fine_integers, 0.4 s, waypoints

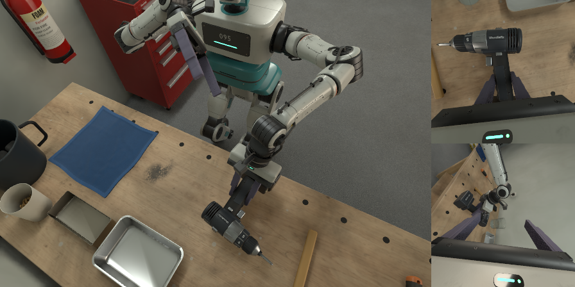R 507 150 357, 60 73 -33, 49 -1 87, 128. L 636 309 82, 32 -10 -94, -8 -99 8, 42. Camera 883 420 804, -44 -31 -84, -49 87 -7
50678,14958,35738,12434,20861,17132,12771,63575,30906,8180,30089,-938,5079,4168

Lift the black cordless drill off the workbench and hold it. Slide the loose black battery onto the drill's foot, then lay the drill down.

50543,14906,35820,12388,20858,17152,12800,63998,30940,5430,30740,-3363,4251,3185
